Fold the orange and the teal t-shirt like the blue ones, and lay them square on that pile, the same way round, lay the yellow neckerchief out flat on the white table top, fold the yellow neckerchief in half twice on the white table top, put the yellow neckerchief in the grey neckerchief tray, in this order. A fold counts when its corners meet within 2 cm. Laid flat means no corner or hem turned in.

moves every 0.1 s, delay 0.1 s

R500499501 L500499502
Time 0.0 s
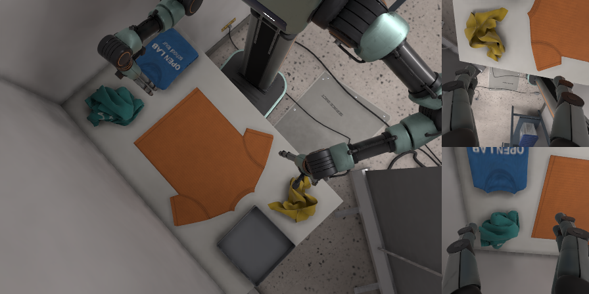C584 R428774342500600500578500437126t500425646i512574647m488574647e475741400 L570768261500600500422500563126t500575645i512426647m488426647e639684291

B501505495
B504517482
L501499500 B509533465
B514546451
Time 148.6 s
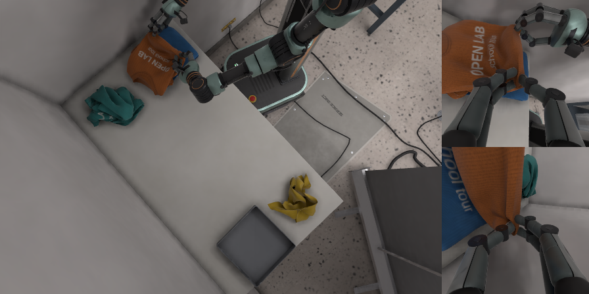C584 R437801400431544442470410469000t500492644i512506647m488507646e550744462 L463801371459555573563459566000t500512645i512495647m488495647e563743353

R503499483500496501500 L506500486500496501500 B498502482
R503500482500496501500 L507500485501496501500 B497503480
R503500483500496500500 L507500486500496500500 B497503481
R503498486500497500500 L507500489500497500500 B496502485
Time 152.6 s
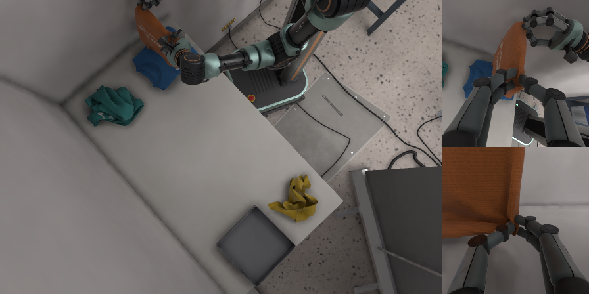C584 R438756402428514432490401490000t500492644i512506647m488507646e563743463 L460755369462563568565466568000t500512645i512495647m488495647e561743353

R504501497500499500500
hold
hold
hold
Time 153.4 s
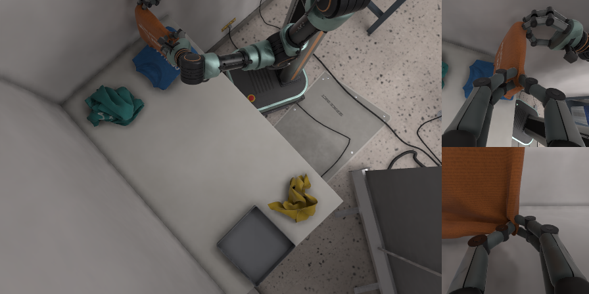C584 R438756402428514432490401490000t500492644i512506647m488507646e562743463 L460755369462563568565466568000t500512645i512495647m488495647e561743353

B507501500
B519504500
B533507501
B543509502
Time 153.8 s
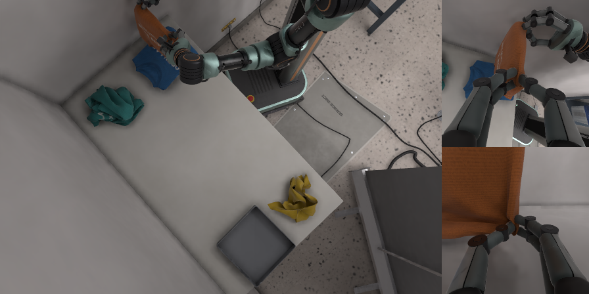C584 R437755401428514432491401490000t500492644i512506647m488507646e559743461 L459754369462563568565466568000t500512645i512495647m488495647e557743351

L488505494500500499500 B551512501
B557514499
B558513498
B555511498
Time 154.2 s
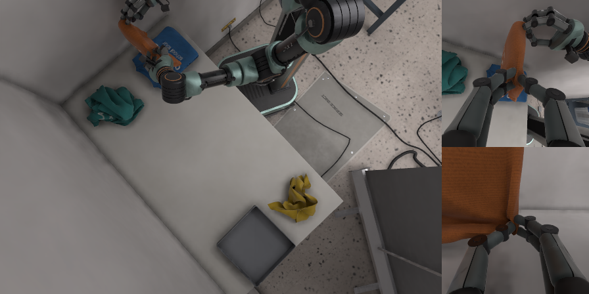C584 R420756386428514432491401489000t500492644i512506647m488507646e535744453 L443755354461562568565466568000t500512645i512495647m488495647e535741342

B548510498
L515495506 B542512499
B529511496
B510503500
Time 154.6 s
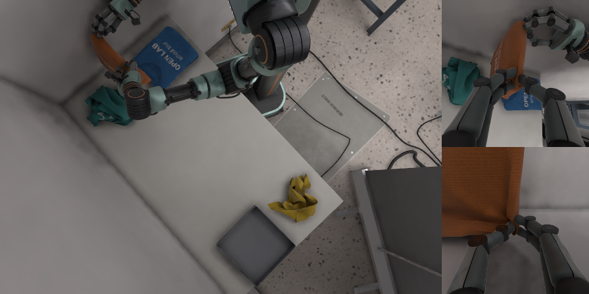C584 R398757376428515432489401489000t500492644i512506647m488507646e521744445 L420756343462563568564465568000t500512645i512495647m488495647e519742335

hold
hold
hold
hold
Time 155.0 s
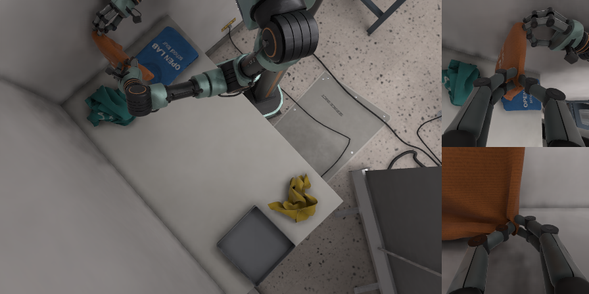C584 R400756377428513432491401490000t500492644i512506647m488507646e516744442 L422754345462563567565467568000t500512645i512495647m488495647e515742331

hold
hold
hold
hold
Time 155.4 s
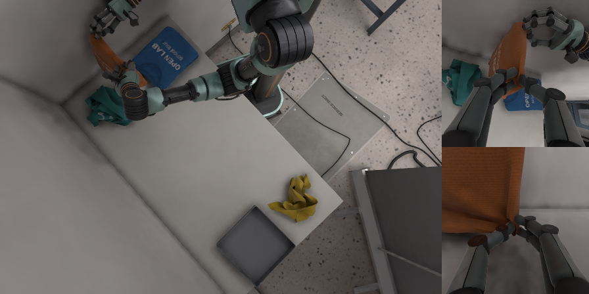C584 R398756376428514432490401490000t500492644i512506647m488507646e517744442 L421755344462563568565466568000t500512645i512495647m488495647e515742331

hold
hold
hold
hold
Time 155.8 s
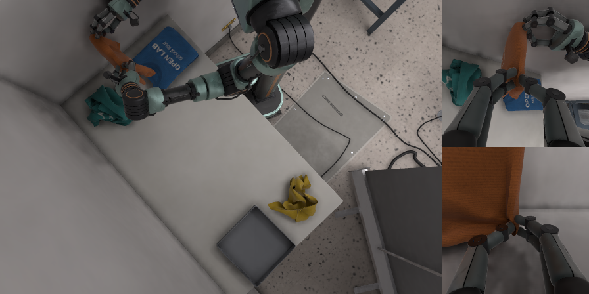C584 R398757376428514432490401489000t500492644i512506647m488507646e517744442 L420756344462563568565466568000t500512645i512495647m488495647e515742331

hold
hold
hold
hold
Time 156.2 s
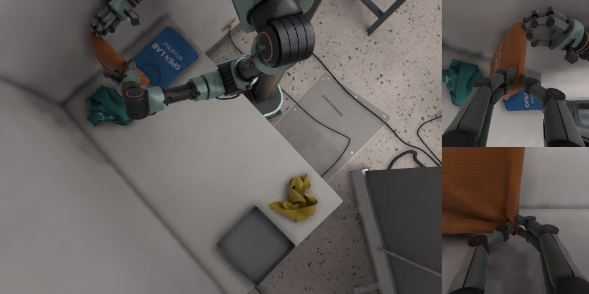C584 R399756376428514432490401489000t500492644i512506647m488507646e517744442 L421755344462563568565466568000t500512645i512495647m488495647e515742331

hold
hold
hold
hold
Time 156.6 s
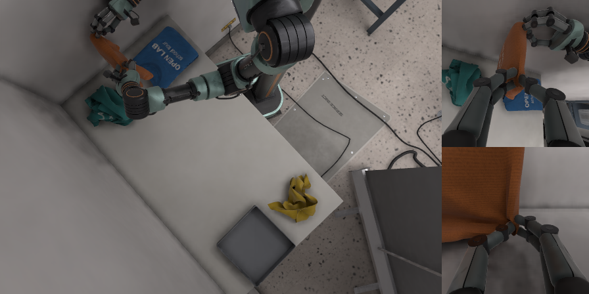C584 R398756376428514432490401490000t500492644i512506647m488507646e517744442 L421755344462563568565466568000t500512645i512495647m488495647e515742331

hold
hold
hold
hold
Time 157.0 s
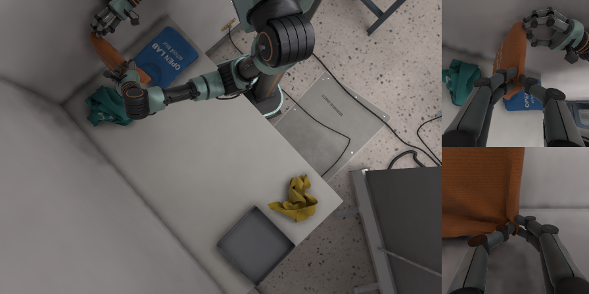C584 R399756376428514432490401490000t500492644i512506647m488507646e517744442 L421755344462563568565466568000t500512645i512495647m488495647e515742331

hold
hold
hold
hold
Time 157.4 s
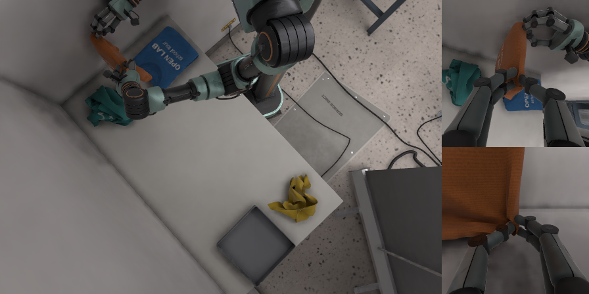C584 R398756376428514432490401490000t500492644i512506647m488507646e517744442 L421755344462563568565466568000t500512645i512495647m488495647e515742331

hold
hold
hold
hold
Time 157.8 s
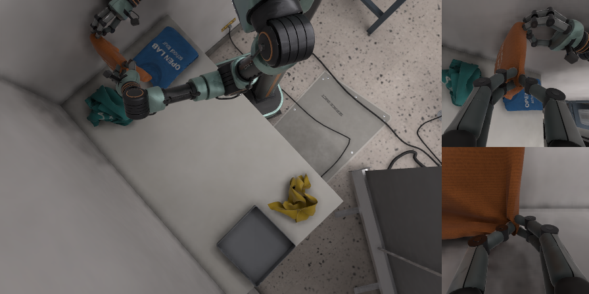C584 R398756376428514432490401490000t500492644i512506647m488507646e517744442 L421755344462563568565466568000t500512645i512495647m488495647e515742331

hold
hold
hold
hold
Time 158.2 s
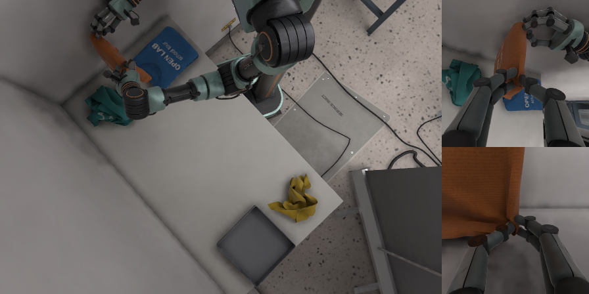C584 R398756376428514432490401490000t500492644i512506647m488507646e517744442 L421755344462563568565466568000t500512645i512495647m488495647e515742331

hold
R502500500 L502499501
R503500499 L504499499
R506500497500499500500 L506500497499500499500
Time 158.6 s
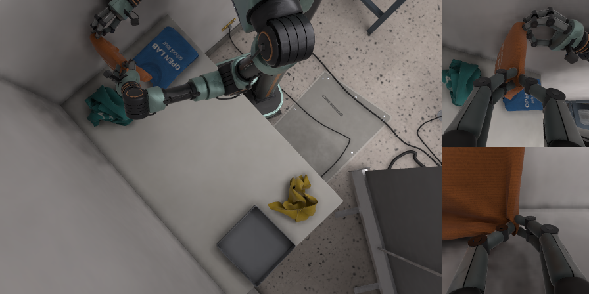C584 R399756376428514432490401490000t500492644i512506647m488507646e517744442 L421755344462563568565466568000t500512645i512495647m488496647e515742331

R508499495 L508500494499501498500
R510500491500499500500 L511500492498501498500
R512501489499498500500 L513500489498501498500
R513503488499498500500 L514501489498501497500
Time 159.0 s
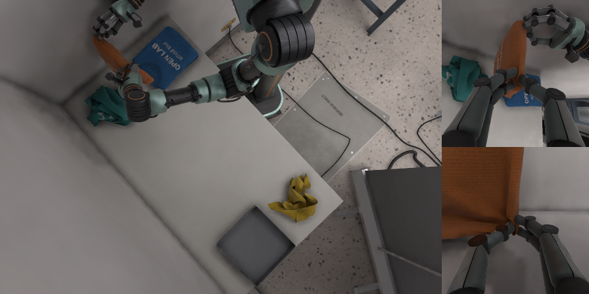C584 R401757373429515431490401489000t500492644i512506647m488507646e519744439 L424756341464565567565466568000t500512645i512495647m488495647e517742329

R513504489499498500500 L513502490498502496500
R510509493500497500500 L510507493497502495500
R506513497 L507512497496502494500
R503517501 L503515501496502495500
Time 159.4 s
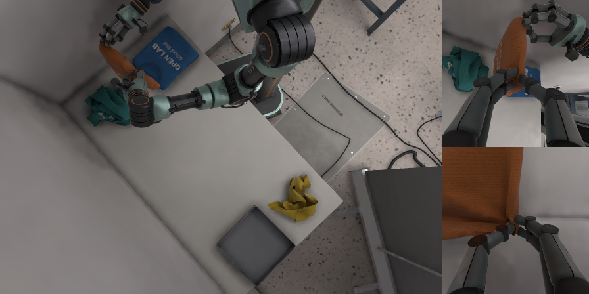C584 R406759368431514429490401490000t500492644i512506647m488507646e523743434 L429757337469569566564464568000t500512645i512495647m488495647e519743324

R501517503499500500500 L501516503497502496500
R502518503 L501517502498502497500
R502517502 L501517501498502497500
R502516502 L501515501
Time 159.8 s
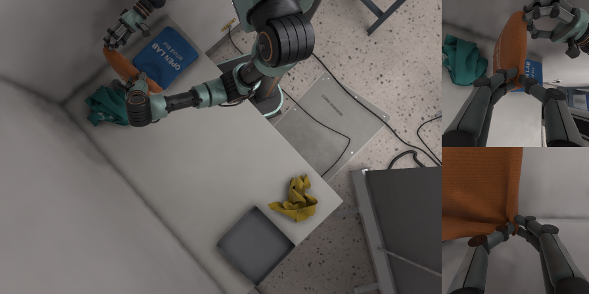C584 R407766368432514428490401490000t500492644i512506647m488507646e522743435 L429764337475573563564463568000t500512645i512496647m488495647e517742326

R501512503 L501511502499501498500
R501508503 L502508502
R501504502 L501504502499500499500
R501502501 L501502501
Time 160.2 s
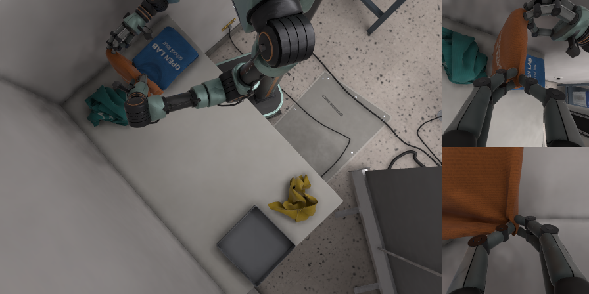C584 R407771368432514428490401490000t500492644i512506647m488507646e521743436 L429769337478575563564462567000t500512645i512496647m488495647e517742326

hold
L501499501
hold
hold
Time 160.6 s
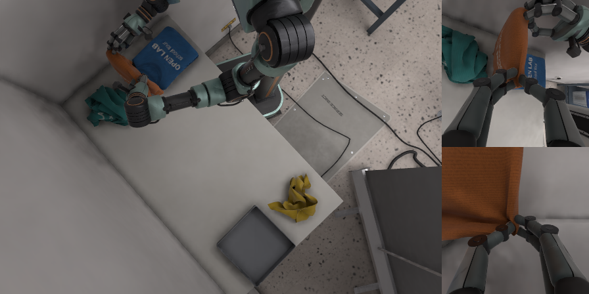C584 R407772368432514428490401490000t500492644i512506647m488507646e521743436 L429770337478575562564462567000t500512645i512496647m488495647e517742326

hold
R500499503 L501499502
R500498504 L501498504
R500498504
hold
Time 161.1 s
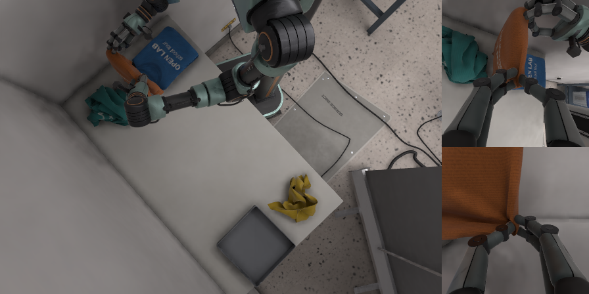C584 R407772369432514428490401490000t500492644i512506647m488507646e521743436 L429770337478575562564462567000t500512645i512496647m488495647e516742327

L501499502
hold
hold
hold
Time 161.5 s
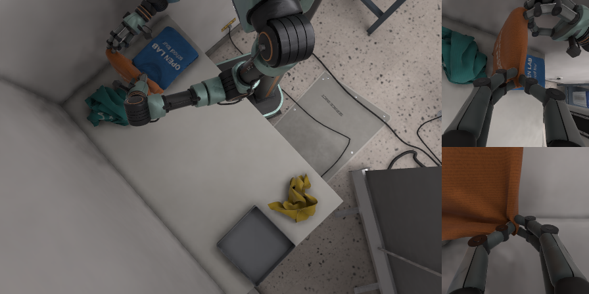C584 R407771369432514428490401490000t500492644i512506647m488507646e521743437 L429770337478575562564462567000t500512645i512496647m488495647e516742327

hold
hold
L500499501499500501500
L501498501499500503500
R500498502 L501497501498500505500
